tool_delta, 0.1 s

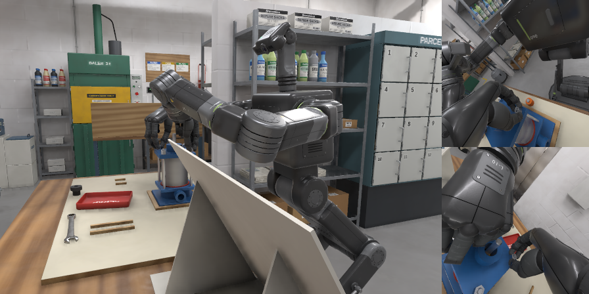R -201 158 1009, -6 100 -7, -67 -10 -74, 5, tips 14 37 124, 24 57 125, 6 57 125, -9 40 57, -21 40 53. L -93 157 955, 3 99 10, -28 11 -95, 6, tips 15 -36 124, 24 -57 126, 7 -57 125, -10 -40 58, -21 -40 53. Base. Camera 343, 0 16 99, 100 -1 0

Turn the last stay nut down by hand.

R500500499499497528495t500501500i500499500m501500501r500499501l500499501 L500500499500503528494t500499500i500501500m500501500r500500501l500500501 B500500500
